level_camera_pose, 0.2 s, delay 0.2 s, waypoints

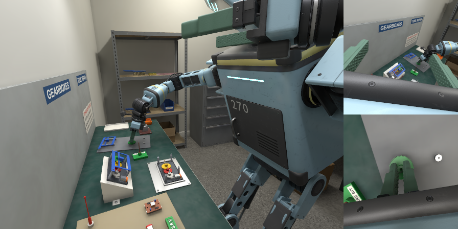R -239 421 874, -32 95 -4, -12 0 99, 10. L 63 -38 305, -79 7 61, 61 6 79, 110. Base. Camera 460, -1 30 95, 100 2 0
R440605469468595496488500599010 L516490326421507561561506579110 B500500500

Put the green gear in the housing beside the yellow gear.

R440597469468595496488500599008 L516490326421507561561505579110 B499500500
